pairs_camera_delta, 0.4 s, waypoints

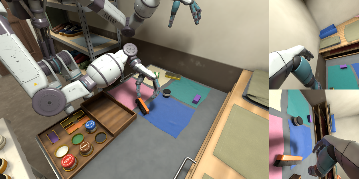R 64 30 716, -10 99 -4, 99 9 -13, 55, tips 22 21 153, 30 96 155, 6 96 155. L 276 -381 740, 19 78 59, -94 -4 34, 119, tips 21 14 152, 30 -130 154, 6 -130 154. Base. Camera 606, -2 -77 -64

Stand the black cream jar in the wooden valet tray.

R: position x=+116 y=-59 z=+86 rotation rx=+0.4 ry=-5.6 rz=-4.8 grip=-1 thumb thumb_x=+0 thumb_y=+0 thumb_z=+0 index index_x=+0 index_y=+0 index_z=+0 middle middle_x=+0 middle_y=+0 middle_z=+0 | L: position x=+0 y=+0 z=+0 rotation rx=-0.1 ry=+0.0 rz=+0.0 | base forward=+0 left=+0 turn_left=+0.0
